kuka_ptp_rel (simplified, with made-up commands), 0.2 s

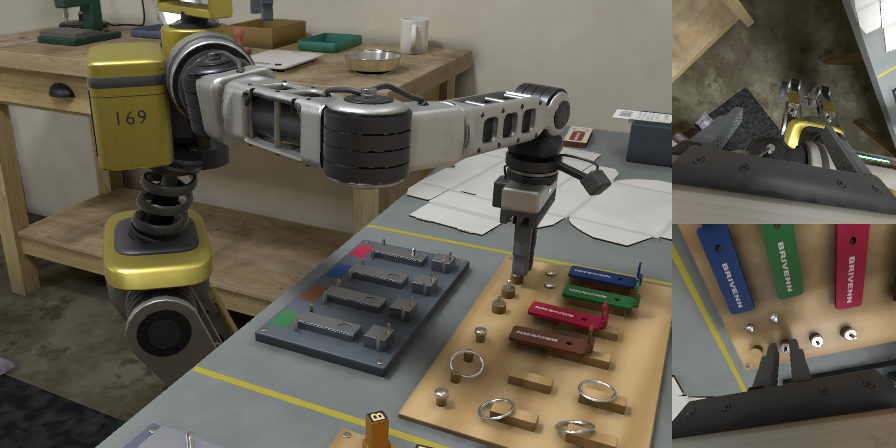R joints 97 72 -99 101 -89 87 -108, 423 -378 30, 0 0 -100, -68 -74 0, 16. L joints 14 130 43 127 -22 100 -124, 180 214 303, 0 0 -100, 0 -100 0, 110. Torso joints 422. Base. Camera -52 -1162 457, 24 89 -39, 96 -26 0

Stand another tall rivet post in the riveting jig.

R: PTP_REL {A1 -0.32, A2 0.07, A3 -0.14, A4 0.15, A5 -0.21, A6 -0.43, A7 0.10}
